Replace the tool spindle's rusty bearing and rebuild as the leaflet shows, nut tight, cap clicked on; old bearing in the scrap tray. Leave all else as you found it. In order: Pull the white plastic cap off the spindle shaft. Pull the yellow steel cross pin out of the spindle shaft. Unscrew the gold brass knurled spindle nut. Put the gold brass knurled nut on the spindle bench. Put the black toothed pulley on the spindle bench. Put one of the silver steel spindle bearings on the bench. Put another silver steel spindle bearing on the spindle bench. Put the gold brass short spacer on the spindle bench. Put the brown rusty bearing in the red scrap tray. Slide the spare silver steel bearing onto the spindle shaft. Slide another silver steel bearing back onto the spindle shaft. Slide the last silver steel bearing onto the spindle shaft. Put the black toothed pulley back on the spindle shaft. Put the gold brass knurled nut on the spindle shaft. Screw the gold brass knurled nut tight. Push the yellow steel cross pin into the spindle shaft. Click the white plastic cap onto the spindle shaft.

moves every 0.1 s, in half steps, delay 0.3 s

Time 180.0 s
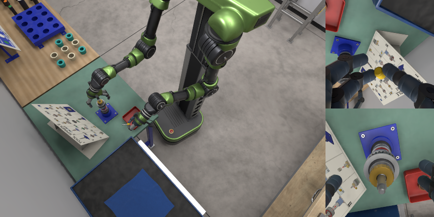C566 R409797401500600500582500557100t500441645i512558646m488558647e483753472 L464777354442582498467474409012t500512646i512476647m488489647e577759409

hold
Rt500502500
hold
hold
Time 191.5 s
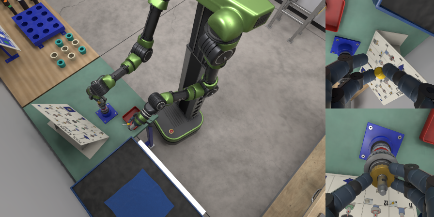C566 R409798401500600500591500459021t500482644i512520646m488520646e479748461 L464777354443582498467474409012t500512646i512476647m488489647e577759409

R504498499500534500500
R504496499500538500500
R504496499500540500500
R504496499500540500500
R503496499500540500500
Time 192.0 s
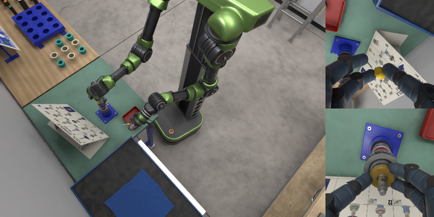C566 R409798401500600500586500450021t500482644i512520646m488520646e478747460 L464777354443582498467474409012t500512646i512476647m488489647e577759409

R503498499500542500500
R499496496499540502500t500531483i500477490m500469486
R497496495499538502500
R497496495499528502500
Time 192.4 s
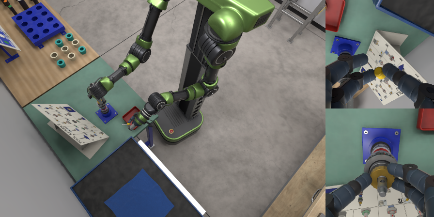C566 R410798402500600500575500433020t500482644i512517645m488521646e476745457 L464777354442582498467474409012t500512646i512476647m488489647e577759409

hold
R496496494i500481491m500468485
hold
hold
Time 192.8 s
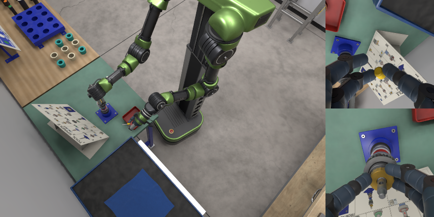C566 R410798402500600501560501420020t500482644i512515645m488522646e474743455 L464777354442582498467474409012t500512646i512476647m488489647e576759409

R496498494t500525488i500485494m500475490
Rt500509497i500495498m500491498
Rt500499500i500501500m500501500
R496494494t500498500i500502500m500502500
R496476494t500497500i500503500m500503500
R497454497t500497500i500504500m500504500
